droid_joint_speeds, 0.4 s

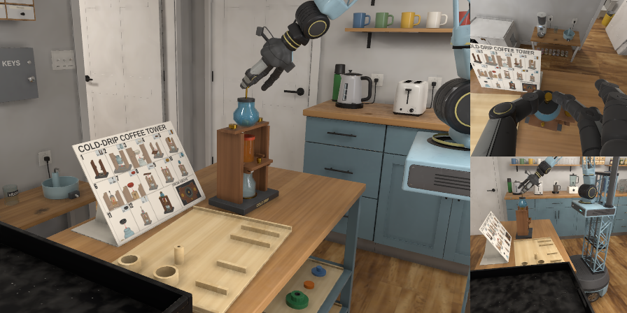R joints -16 2 -14 131 -55 2 146, 687 17 1214, 72 -1 -69, 0 -100 1, 10, tips 0 -18 175, 30 95 176, 0 15 178, -30 94 176. Torso joints 550. Camera 105 1268 1358, 43 -86 -28, -89 -45 1

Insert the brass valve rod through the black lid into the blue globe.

[-0.49, 0.03, -0.50, 0.01, -0.55, -0.04, 0.56, 1.00, 0.000, 0.000, 0.000, 0.000, 0.000, 0.000, 0.000, 0.000, 0.000, 0.000, 0.000, 0.000, 0.000]
